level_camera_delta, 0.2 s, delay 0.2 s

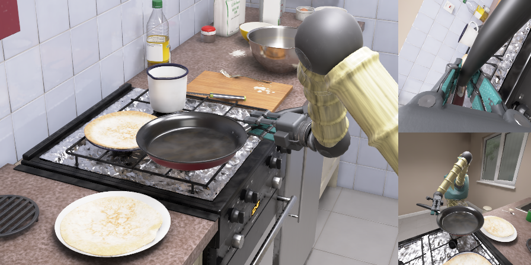R 155 754 1562, -74 14 66, 25 96 8, 22. Camera 904, 0 45 89, 100 -1 0

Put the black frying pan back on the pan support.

R488546529497499507478
